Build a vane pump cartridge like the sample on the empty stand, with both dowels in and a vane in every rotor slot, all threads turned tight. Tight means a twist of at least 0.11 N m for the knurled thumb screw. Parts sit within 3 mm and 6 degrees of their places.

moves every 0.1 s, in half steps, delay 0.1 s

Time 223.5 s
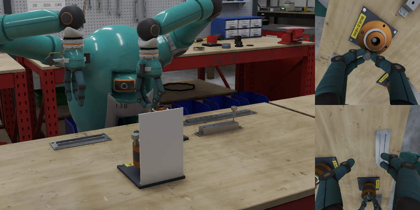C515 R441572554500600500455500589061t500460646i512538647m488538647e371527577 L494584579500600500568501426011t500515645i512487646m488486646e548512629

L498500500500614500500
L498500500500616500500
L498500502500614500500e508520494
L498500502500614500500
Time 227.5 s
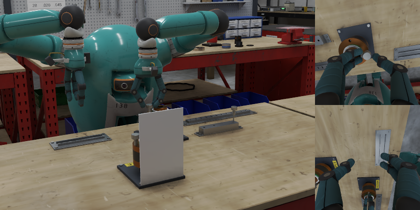C515 R441572554500600500455500589061t500460646i512538647m488538647e371527577 L493583579500600500410500456022t500520645i512481646m488481647e551522626

L502498500500386500500
L502500500500386500500
L502500498500386500500e490472508
L502500500500386500500
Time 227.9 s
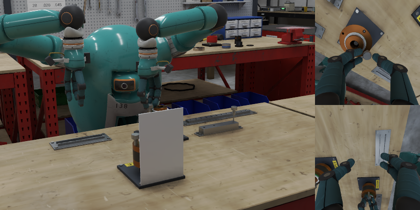C515 R441572554500600500455500589061t500460646i512538647m488538647e371527577 L493584579500600500473500404022t500520645i512481646m488481647e550517627

L502498500500386500500
L502500500500386500500
L502500500500386500500
L500500502500386500500
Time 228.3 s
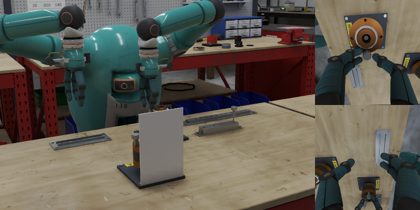C515 R441572554500600500455500589061t500460646i512538647m488538647e371527577 L494583579500600500554500416022t500520645i512481646m488481647e548512629

L500500502500386500500e478468509
L500500502500386500500
L500498502500386500500t500497500i500503500m500504500
L500500502500386500500t500496500i500504500m500505500
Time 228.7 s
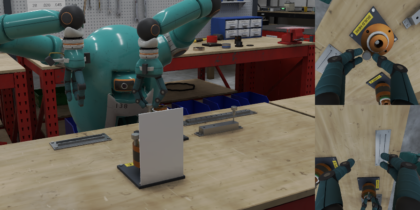C515 R441572554500600500455500589061t500460646i512538647m488538647e371527577 L494583579500600500599500485022t500520645i512481646m488481647e544505632

L500500502500394500500t500496500i500504500m500505500
L500500502500432500500t500496500i500504500m500505500
Lt500496500i500504500m500501499
L500500500502496500500t500501500i500501500m500500499
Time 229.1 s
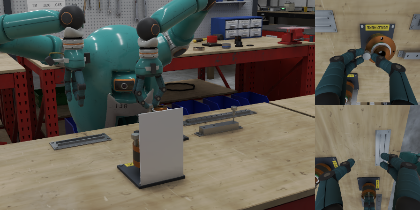C515 R440572554500600500455500589061t500460646i512538647m488538647e371527577 L494583580500600500589500545014t500516646i512485646m488485647e541502633

Lt500492497i500506498m500508497
Lt500483492i500512495m500516494
L500500500500508500500i500512495
L500500500498544500500m500514495
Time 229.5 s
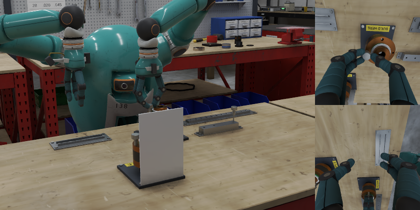C515 R441572554500600500455500589061t500460646i512538647m488538647e371527577 L494583580500600501590500545011t500515645i512487646m488486646e541502633

L500500500500584500500t500484493
L500500498500604500500i500511496
L500500498500606500500t500482492i500512495m500515494
L500500500500608500500t500480490i500514494m500516493
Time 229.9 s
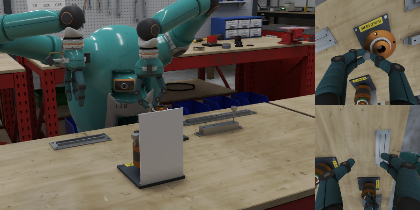C515 R441572554500600500455500589061t500460646i512538647m488538647e371527577 L494583579500600500599500486010t500514645i512487646m488487646e545508631

L500500498500610500500t500478488i500516493m500518492
L498500500500608500500e510520492
L498500500500606500500
L498500500500608500500t500478489
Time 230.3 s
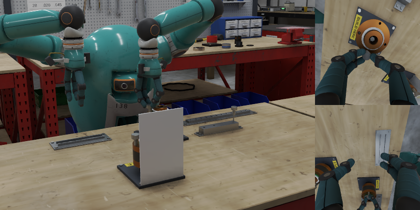C515 R441572554500600500455500589061t500460646i512538647m488538647e371526577 L494583579500600500558500419010t500514645i512488646m488487646e548513629

L498500500500608500500
L498500500500608500500
L498500502500606500500
L498500502500608500500
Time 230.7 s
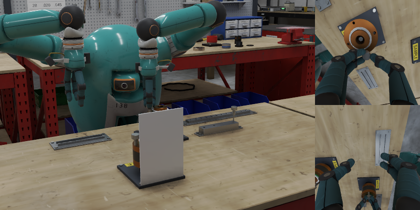C515 R441572554500600500455500589061t500460646i512538647m488538647e371526577 L493583579500600500483500401010t500514645i512488646m488487646e550519627

L498500502500608500500e504514496
L500500502500608500500
L500500502500608500500
L500500502500608500500
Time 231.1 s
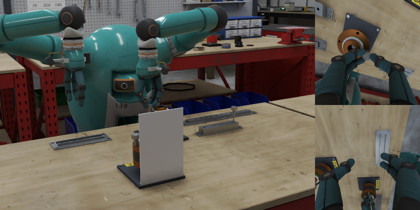C515 R440572554500600500455500589061t500460646i512538647m488538647e371526577 L493583579500600500418500443010t500514645i512488646m488487646e551522626

L500500502500604500500
L500500502500582500500
L500500502500560500500
L502500502500548500500
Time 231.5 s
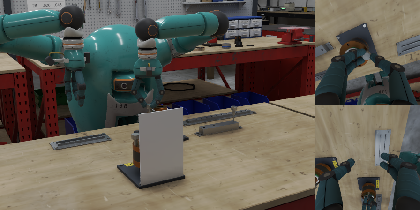C515 R441572554500600500455500589061t500460646i512538647m488538647e371526577 L493584579500600500400500507009t500514645i512488646m488487646e552526625

L502500502500546500500
L502500502500544500500
L502500502500544500500
L502500502500546500500
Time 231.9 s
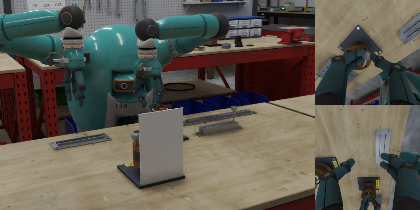C515 R440572554500600500455500589061t500460646i512538647m488538647e371526577 L493584580500600500408500540009t500514645i512488646m488487646e553528624

L502500500500546500500e502498502
L502500500500544502500
L502500500500544502500
L502500500500546500500
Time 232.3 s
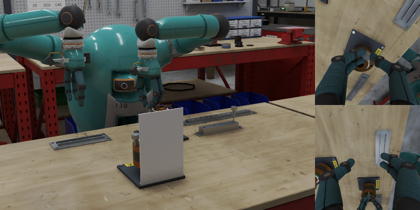C515 R440572554500600500455500589061t500460646i512538647m488538647e371526577 L493584580500600500427500568009t500514645i512488646m488487646e553528624

L502500500500546500500
L502500500500544500500
L502500500500544500500
L502500500500546500500
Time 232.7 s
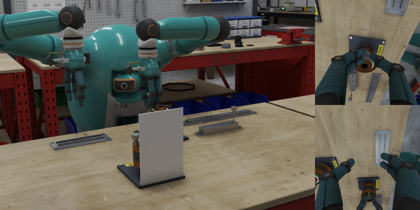C515 R441572554500600500455500589061t500460646i512538647m488538647e371526577 L493584580500600500454500589009t500514645i512488646m488487646e553530624

L502500500500546500500
L502500500500546500500
L502500500500546500500
L502500500500546500500
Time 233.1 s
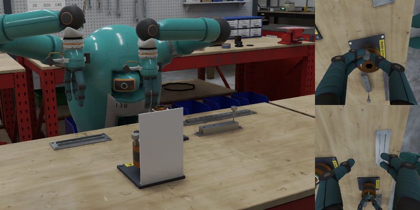C515 R441572554500600500455500589061t500460646i512538647m488538647e371526577 L493584580500600500486500599009t500514645i512488646m488487646e554532624

L502500500500546500500
L502500500500546500500
L502500500500546500500
L502500500502546500500
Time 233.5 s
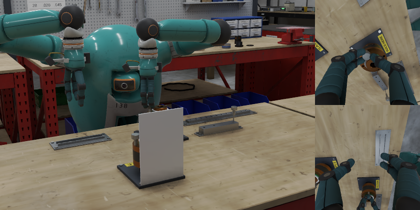C515 R441572554500600500455500589061t500460646i512538647m488538647e371526577 L493584580500600500520500598009t500514645i512487646m488487646e554533624

L500500500502544500500
L500500500500532500500
L500500500500522500500
L500500500500516500500
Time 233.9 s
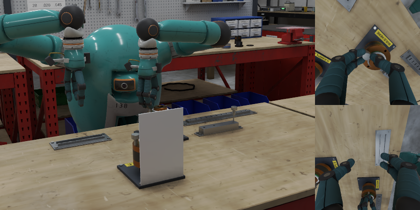C515 R441572554500600500455500589061t500460646i512538647m488538647e371526577 L493584580500600500546500589009t500514645i512487646m488487646e554534623

L500500500500516500500
L500500500500516500500
L500500500500514500500
L500500500500510500500
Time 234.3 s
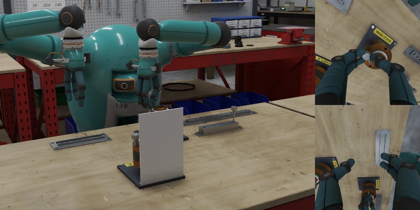C515 R441572554500600500455500589061t500460646i512538647m488538647e371526577 L493584580500600500556500583009t500514645i512487646m488487646e554535623

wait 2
Lt500483492i500512495m500513495
Lt500494498i500504499m500505499
Lt500501500i500499500m500499500
L500500500t500502500i500498500m500498500
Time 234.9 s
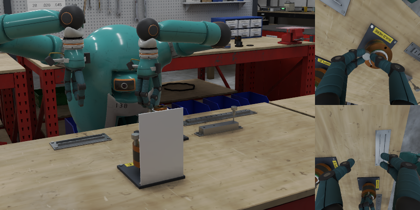C515 R441572554500600500455500589061t500460646i512538647m488538647e371526577 L493583580500600500558500581011t500515645i512487646m488487646e554535623

Lt500503500i500497500m500497500
Lt500504500i500496500m500496500
Lt500505500i500495500m500494500
hold
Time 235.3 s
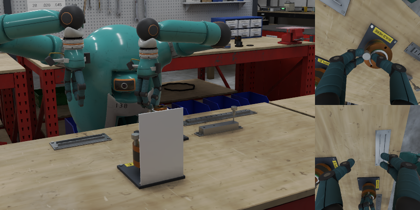C515 R441572554500600500455500589061t500460646i512538647m488538647e371526577 L493583580500600500558500581019t500519645i512483646m488483647e554535623

hold
Lm500499500
L500496500500498500500t500501500i500498500m500499500
L504480502500494500500
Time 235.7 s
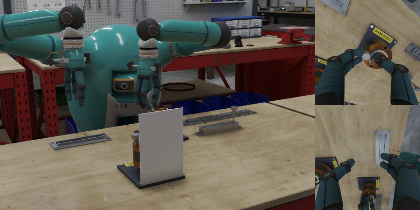C515 R441572554500600500455500589061t500460646i512538647m488538647e371526577 L493583580500600500558500581026t500522645i512479646m488479647e554535623

L510466502500484500500
L526468507500456500500t500501500e518470517
L544480513500428500500
L552488517500414500500
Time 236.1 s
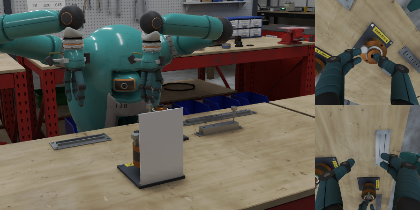C515 R440572554500600500455500589061t500460646i512538647m488538647e371527577 L499577581500600500530500595028t500523645i512478646m488478647e558529627

L554494516502410500500
L552496517502408500500
L554498516500408500500
L554500516500408500500e539484537
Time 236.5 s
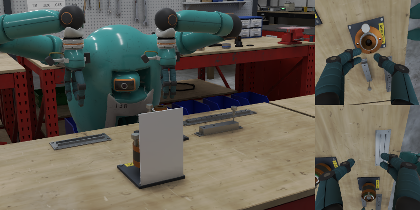C515 R441572554500600500455500589061t500460646i512538647m488538647e371527577 L510576585500600500464500593028t500523645i512478646m488478647e567528633

L554500516500408500500
L552500515500408500500
L552502515502408500500
L552502517502410500500
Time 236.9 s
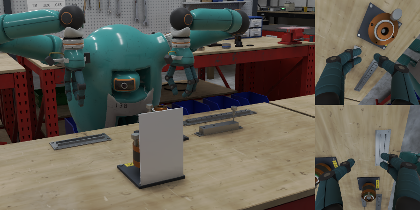C515 R441572554500600500455500589061t500460646i512538647m488538647e371526577 L522576588499600500413499549028t500523645i512478646m488478647e575525641

L554502516500410498500e529486541
L554504516500408498500e527488539
L552504517500408500500e525490539
L554504516500408500500
